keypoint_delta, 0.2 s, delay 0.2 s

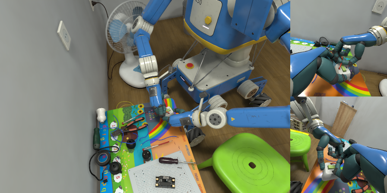R 9 682 454, 29 94 -18, -16 -14 -98, 0, tips 18 39 107, 19 51 108, 6 45 63. L 27 688 456, -38 57 72, 88 0 47, 24, tips 14 -20 124, 15 -73 125, 6 -45 63. Base. Camera 950, -9 77 63, 99 11 0

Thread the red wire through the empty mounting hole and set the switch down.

R512498500480506499480505499t500505497i501495497m500500500 L500499500487500493513500507t504463487i506537485m500500500 B500500500
